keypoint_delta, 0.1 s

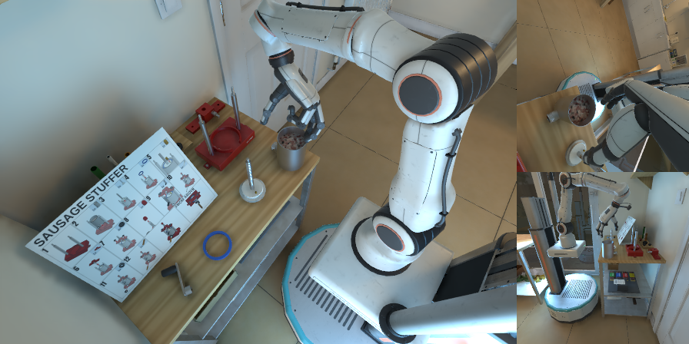R 52 647 546, -33 89 -31, 93 26 -26, 118, tips 21 -3 177, 34 136 178, 8 136 178, -14 57 94, -30 56 85. Base. Camera 1614, -4 86 52, 100 5 0

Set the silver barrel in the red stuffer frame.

R511513502516525545506493481t500499500m500499500r500500499l501500500
